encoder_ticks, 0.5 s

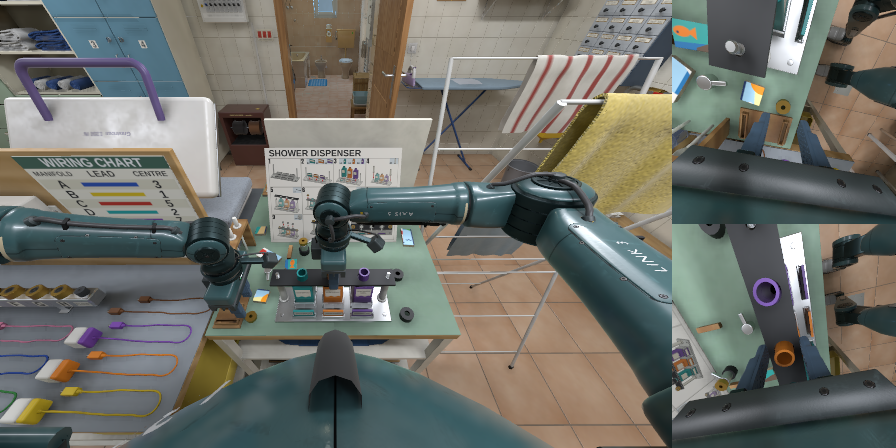R joints 82 15 -96 96 -98 83 -8, 411 4 117, 0 0 -100, -100 0 0, 43. L joints 93 52 -118 122 78 -68 -19, 358 210 85, -1 1 -100, -100 0 1, 39. Torso joints 455. Base. Head 0 44. Camera 112 0 567, 72 0 -69, 0 -100 0
2983,2215,954,3139,930,2987,1957,43,3110,2642,704,3432,2938,1275,1835,39,455,0,0,2048,2047,2544

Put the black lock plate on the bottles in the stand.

2982,2217,953,3141,929,2986,1956,53,3087,2632,699,3420,2914,1292,1844,39,454,0,0,2048,2046,2544
